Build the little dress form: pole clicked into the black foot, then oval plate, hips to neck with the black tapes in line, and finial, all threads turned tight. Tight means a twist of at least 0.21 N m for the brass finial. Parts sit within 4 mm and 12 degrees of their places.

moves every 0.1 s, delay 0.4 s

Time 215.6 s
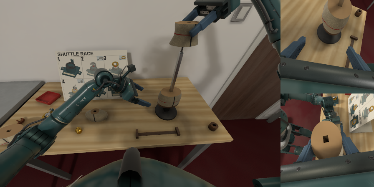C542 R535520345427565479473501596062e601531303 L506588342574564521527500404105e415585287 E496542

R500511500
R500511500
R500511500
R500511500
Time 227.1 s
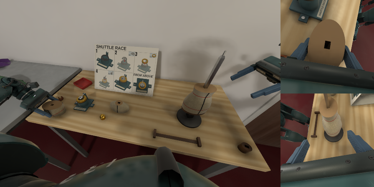C543 R598563328424565498498501600097e627548257 L382615341566575494491500400077e378562278 E511543

hold
L500493500
L501484501
L505471504
L512462508
L524460513
L534463518500499500500
L539466520
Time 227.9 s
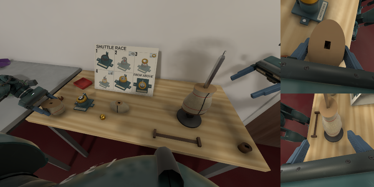C543 R598563328424565498498501600097e627548257 L383608342566575494491500400077e377560277 E511543

L541469520500499499500
L543470520
L544471519
L544472518501499500500
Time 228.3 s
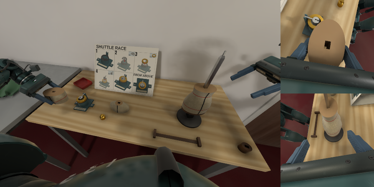C543 R597563328424565498498501600097e627548257 L396592349565576494492499400077e378557279 E511543

L545472517
L546473516
L546474515
L547474513500499500500
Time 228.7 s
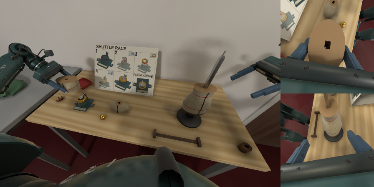C543 R598563328424565498498501600097e627548257 L415580357566575495493499400077e383559288 E511543

L548474512e518491522
L548475511501499500500
L548475509
L549476508
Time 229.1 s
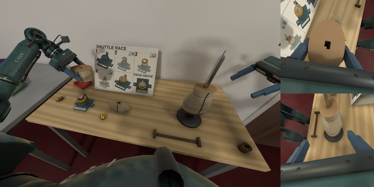C543 R598563328424565498498501600097e627548257 L435568363566575495494499400077e391558298 E511543

L549477507
L549477505500499500500
L550477503
L550477502501499500500
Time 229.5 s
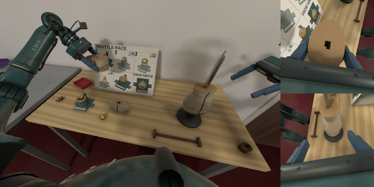C543 R598563328424565498498501600097e627548257 L456558367566575496495500400077e401554308 E511543

L551478501
L550479499
L551479497
L550479496501499499500
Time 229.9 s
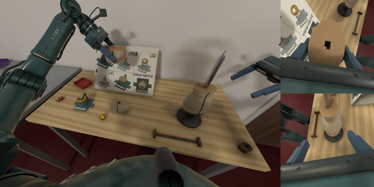C543 R598563328424565498498501600097e627548257 L478548369566575497496500400077e414549317 E511543

L550480494
L551480492500499500500
L551481492500499500500
L551481490501499500500
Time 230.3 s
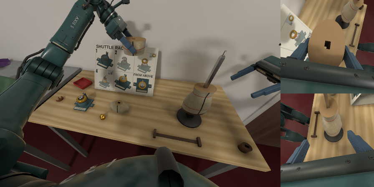C543 R597563328424565498498501600097e627548257 L500539369566575497496500400077e428542322 E511543

L550482489
L550482487
L550482487500499499500
L548483487
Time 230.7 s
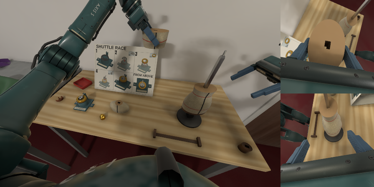C543 R597563328424565498498501600097e627548257 L522531365566575498497500400077e444534324 E511543

L543485488501499500500
L532489490
L520493494
L509497498
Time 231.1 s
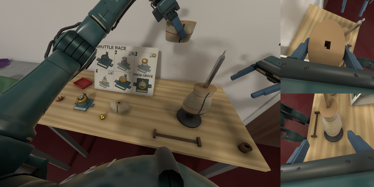C543 R598563328424565498498501600097e627548257 L544523360566575499498500400077e461525321 E511543

hold
hold
L499499500
hold
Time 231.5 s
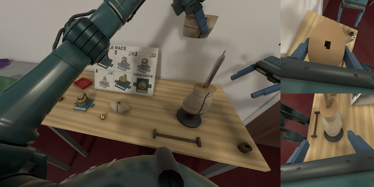C543 R598563328424565498498501600097e627548257 L554520357566575499498501400077e469520318 E511543

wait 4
L503498494
L507497488
L512496481
L516495475e507504498
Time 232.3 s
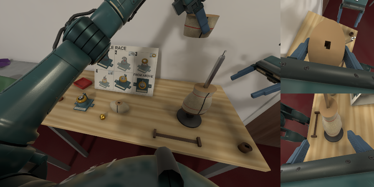C543 R598563328424565498498501600097e627548257 L553520357566575499498501400077e469520318 E511543

L517494472500499499500
L518495471
L517497472
L517499473
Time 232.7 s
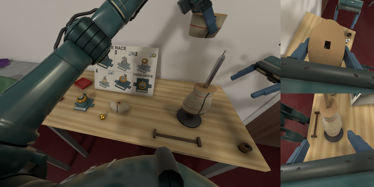C543 R598563328424565498498501600097e627548257 L558518349566575500499501400077e471520317 E511543

L515504477
L511509481
L506513490
L502514497
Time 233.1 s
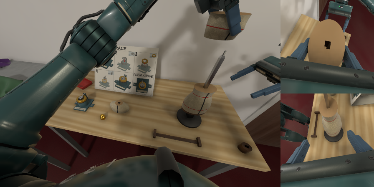C543 R598563328424565498498501600097e627548257 L566517337566575500500501400077e474521316 E511543

L500511500
L500507500
L500507499
L500509500
